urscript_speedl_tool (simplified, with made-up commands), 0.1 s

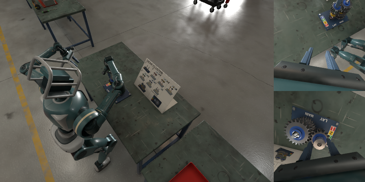R -228 1058 951, 1 100 0, -92 1 39, 47. L -551 974 1047, 49 87 -5, -8 -1 -100, 43. Base. Camera 1213, -1 80 60, 100 1 0

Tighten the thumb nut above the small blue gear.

right: speedl(in_tool([-0.002, -0.003, -0.003, 0.00, 0.00, -0.07]), a=5)
right: rq_move(146)
left: speedl(in_tool([0.000, 0.000, 0.000, 0.00, 0.00, 0.00]), a=5)
left: rq_move(156)
set_base([0.000, 0.000, 0.00])
